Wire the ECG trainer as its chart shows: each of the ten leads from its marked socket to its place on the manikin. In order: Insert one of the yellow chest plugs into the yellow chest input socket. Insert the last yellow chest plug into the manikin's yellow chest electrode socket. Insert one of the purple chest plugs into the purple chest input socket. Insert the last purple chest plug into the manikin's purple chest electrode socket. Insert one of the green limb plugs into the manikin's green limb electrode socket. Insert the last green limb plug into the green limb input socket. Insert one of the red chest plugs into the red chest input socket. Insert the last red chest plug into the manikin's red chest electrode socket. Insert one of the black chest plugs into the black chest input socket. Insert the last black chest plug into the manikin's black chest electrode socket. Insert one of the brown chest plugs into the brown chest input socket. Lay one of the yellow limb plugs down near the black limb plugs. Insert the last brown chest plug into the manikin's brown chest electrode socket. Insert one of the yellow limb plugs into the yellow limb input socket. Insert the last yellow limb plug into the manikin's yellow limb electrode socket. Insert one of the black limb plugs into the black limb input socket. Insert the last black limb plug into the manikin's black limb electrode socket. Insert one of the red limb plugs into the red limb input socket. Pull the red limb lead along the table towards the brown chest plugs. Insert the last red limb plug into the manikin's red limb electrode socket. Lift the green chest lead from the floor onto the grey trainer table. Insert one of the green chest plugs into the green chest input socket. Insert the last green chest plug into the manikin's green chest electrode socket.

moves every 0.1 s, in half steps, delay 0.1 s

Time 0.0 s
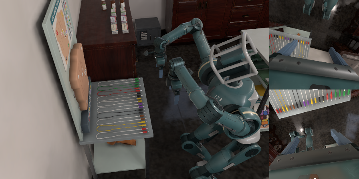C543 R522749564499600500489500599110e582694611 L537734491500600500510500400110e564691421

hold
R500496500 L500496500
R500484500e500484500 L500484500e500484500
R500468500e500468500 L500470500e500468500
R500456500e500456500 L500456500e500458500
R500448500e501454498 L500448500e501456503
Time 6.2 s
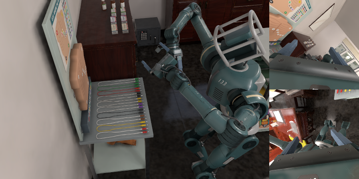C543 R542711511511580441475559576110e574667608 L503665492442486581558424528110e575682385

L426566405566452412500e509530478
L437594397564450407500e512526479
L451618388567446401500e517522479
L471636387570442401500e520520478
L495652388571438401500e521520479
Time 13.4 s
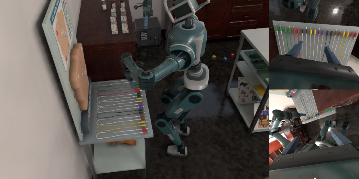C543 R503711644490580441502559580110e567667723 L481780564527596501496503400067e496711497

L519608498498486437500e450558556
L514602498498490445500e455564558
L510592498497494461500e467560553
L505566498497496479500e479542539
L501542498
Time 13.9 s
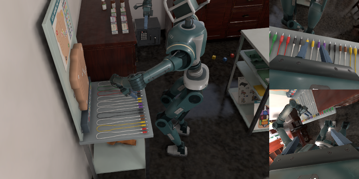C543 R503711644490580441502559580110e567667723 L486806564569573504506500400041e486725511

L498518499
L500506500
L500500500
L500500500500500500500
hold
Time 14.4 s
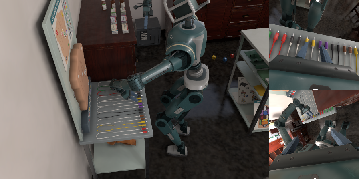C543 R503711644490580441502559580110e567667723 L486809563569572504506500400041e485727512

L500500500498500499460
L505502503489500499500
L513504506479500498500
L521508512463502497500
L523510516455502496500
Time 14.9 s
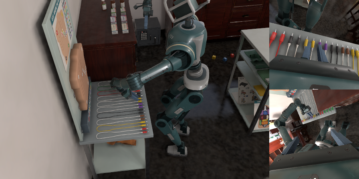C543 R503711643490580441502559580110e567667723 L489811565570570489505480402009e482727517

L520508514459502497500
L515506510470502498500
L507508504485500499500
L502512501
L500512500
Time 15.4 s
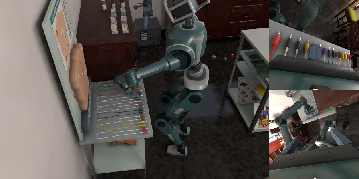C543 R503711644490580441502559580110e567667723 L491813567571566476505462408000e479729527

L502510501
L500506504
L499504506
L498502508
L499502506
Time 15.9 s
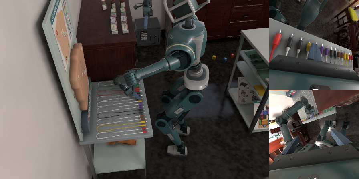C543 R503711644490580441502559580110e567667723 L491814568571566477504463407000e478730528

L500502504
L502500501
L501490498
L497482496502500501540e499482493
L492482494513500502500
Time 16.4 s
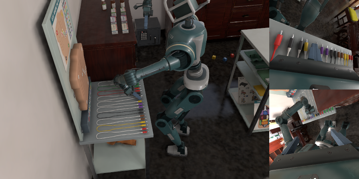C543 R503711644490580441502559580110e567667723 L491812568571567477504464407005e478729528

L487488491526500502500
L481490488539500502500
L478488487546498503500
L481490488539498502500
L488494492526500502500
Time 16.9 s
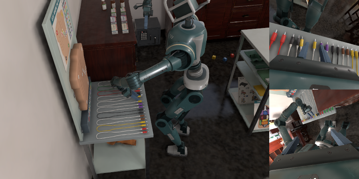C543 R503711643490580441502559580110e567667723 L486809565570572500506495400040e484727515

L494498495513500502500
hold
L500500500
hold
hold
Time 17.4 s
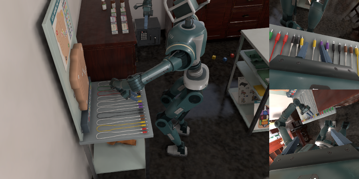C543 R503711644490580441502559580110e567667723 L486809565569572504506500400040e485727512

hold
L503500499500500500479
L507504499500498500500
L509506500
L512506499498498499500
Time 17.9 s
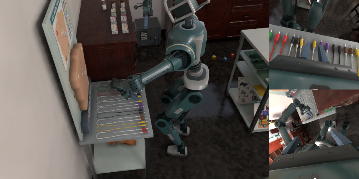C543 R503711644490580441502559580110e567667723 L487810565569572505507500400019e486728512

L510504498500498500500
L510506498500496500500
L509508500
L506510501
L506510501500498500500
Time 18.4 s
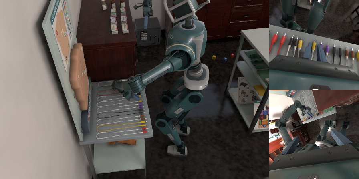C543 R503711644490580441502559580110e567667723 L489812565569572506509500400019e486728511

L507510499
L507508499
L506508501
L504510500
L503510499
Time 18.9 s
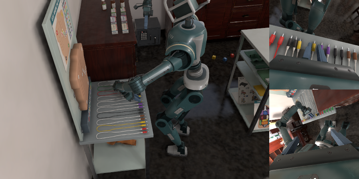C543 R503711644490580441502559580110e567667723 L491814565569572507510500400019e487730511

L500510500e494500508
L500510500
L499510502
L500510500
L500512500
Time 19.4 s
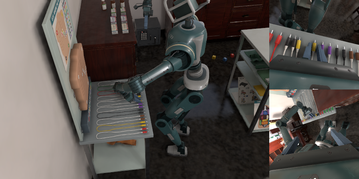C543 R503711644490580441502559580110e567667723 L491816565569572507510500400019e486730512

L500500500
hold
hold
hold
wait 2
L501500498500500500481
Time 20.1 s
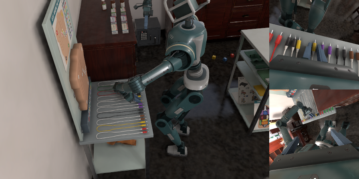C543 R503711644490580441502559580110e567667723 L491816565569572507510500400019e486730512

hold
hold
hold
L497494501
L494476499
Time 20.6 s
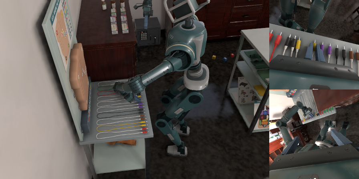C543 R503711644490580441502559580110e567667723 L491816564569572507510500400011e486730512

L486452497503504504500
L468426493513516513500
L452412485524532523500
L445422480533550532500
L445442475537562538500e523462467
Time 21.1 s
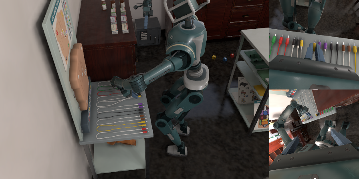C543 R503711644490580441502559580110e567667723 L483800562561579506493513401011e490721504

L448460474537572543500e524468470
L451470473534580544500e529478468
L453480472530584544500e530486466
L458488472523584543500e531490469
L461492474516588544500
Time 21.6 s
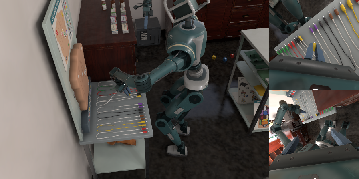C543 R503711644490580441502559580110e567667723 L470791555529596503426524438011e498715496

L463496475510590543500
L466500474503590544500
L467504472495590542500
L468506475488592541500
L468508475480592541500
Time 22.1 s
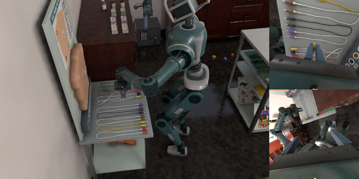C543 R503711644490580441502559580110e567667723 L460791548491600499402491515011e507716488

L468510475473588540500
L467514477469586540500e521502486
L462518477463582538500
L456520476456580539500
L445526475450574538500
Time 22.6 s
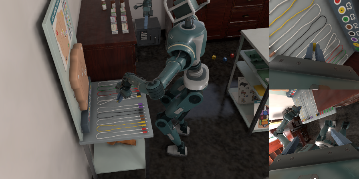C543 R503711644490580441502559580110e567667723 L451795543454589496450478583011e512717485

L427528475452562534500
L402530476465542525500
L387526480480522517500
L390516483491510509500e446504540
L410506489498502504500e455498536
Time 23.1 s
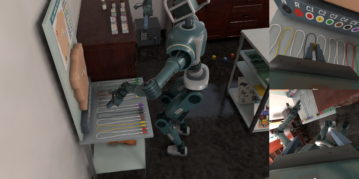C543 R503711644490580441502559580110e567667723 L425803537432573494492501600011e502720492

L436500493e470494525
L463500497
L485498499
hold
hold
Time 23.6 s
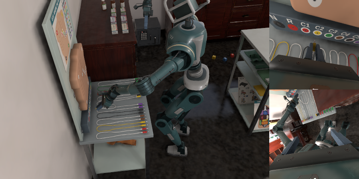C543 R503711644490580441502559580110e567667723 L416803536432573494492500600011e498719496

hold
L498500499
L495500502500498500500
L491502504501496498500
L488502505
L488502505
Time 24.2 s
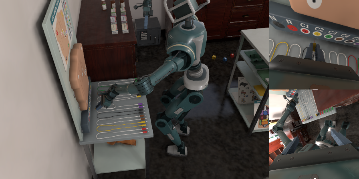C543 R503711644490580441502559580110e567667723 L414803536433574493490500599011e496719497

L490500502
L490500502
L489500499
L487500498
L489500499
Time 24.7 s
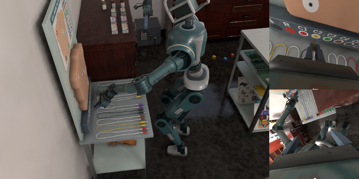C543 R503711644490580441502559580110e567667723 L412803537433574493490500599011e494719499

L489500499
L487500498
L487500498
L489500499
L489498499
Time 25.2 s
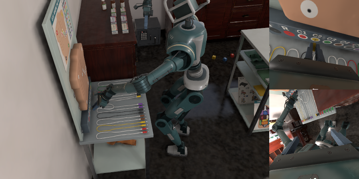C543 R503711644490580441502559580110e567667723 L409803536433574493490500599011e493719500

L489498499
L487498496
L484498496
L482500496
L484498496
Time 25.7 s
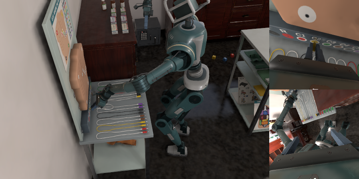C543 R503711644490580441502559580110e567667723 L407803536433574494490500599011e492719502

L480498495
L478498496
L476498495
L479498496
hold
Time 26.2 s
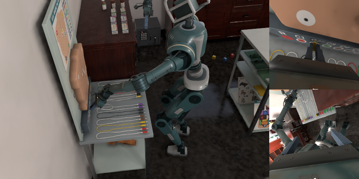C543 R504711644490580441502559580110e567667723 L405803536434575494490500600011e491719503

L482498496
L487498496
L493498496
L496498498
L501498498
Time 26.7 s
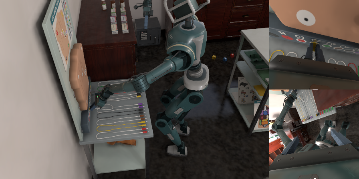C543 R503711644490580441502559580110e567667723 L405803536433574494490500600011e491719502

hold
hold
L500498500499500502510
L500498500499500502509
hold
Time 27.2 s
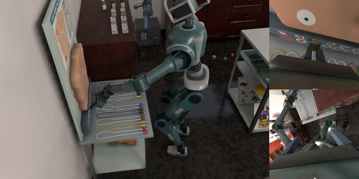C543 R503711644490580441502559580110e567667723 L405803536432573493490500600020e492720502

hold
hold
L506492501
L519476503501500498500
L540470504
L568478507
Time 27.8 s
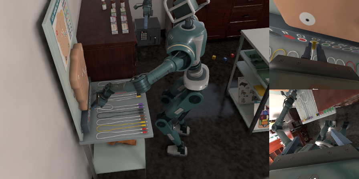C543 R503711644490580441502559580110e567667723 L412799537433574494490500600020e495718499

L596486510501500498500
L618482514500500496500
L631478520504496488500
L633480524510490480500e552492463
L620484528521474470500e536488473
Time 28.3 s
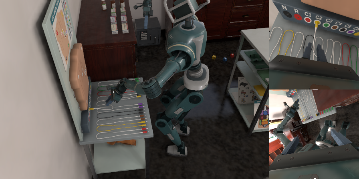C543 R503711644490580441502559580110e567667723 L440794540439579494487497599020e509717487

L603488531534454463500e517492488
L585492536540438460500e500496500
L570498535540426460500e488494510
L559500538536418460500e474494516
L548502537529416459500e466494523
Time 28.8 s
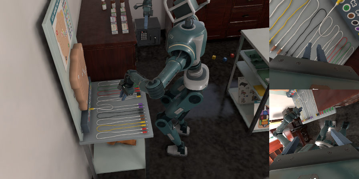C543 R503711644490580441502559580110e567667723 L462792549471596497433482572020e509715486

L541504538523412458500e463492524
L537506538518410460500
L534506539509408460500
L531508540503408459500
L531510542496408458500
